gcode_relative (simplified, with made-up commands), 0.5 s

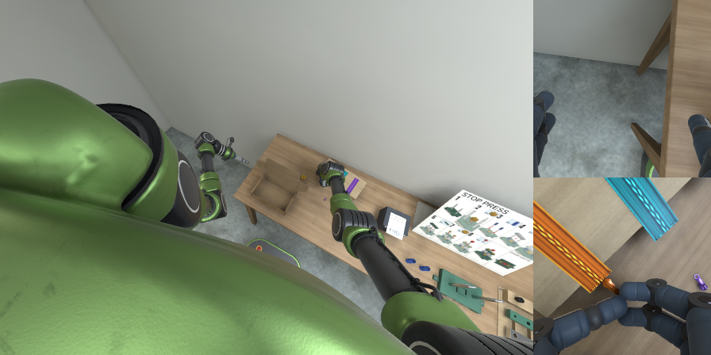R 623 -48 27, -3 -17 -98, -77 -63 14, 0, tips 0 -4 128, 12 7 131, -12 2 129. L 491 457 106, 42 0 -91, 1 -100 0, 126, tips 0 75 145, 12 -74 147, -12 -74 146. Base. Camera 89 32 981, 38 21 -90, 48 -88 0

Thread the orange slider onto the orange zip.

T1 G91 G1 X-6.6 Y1.0 Z5.5
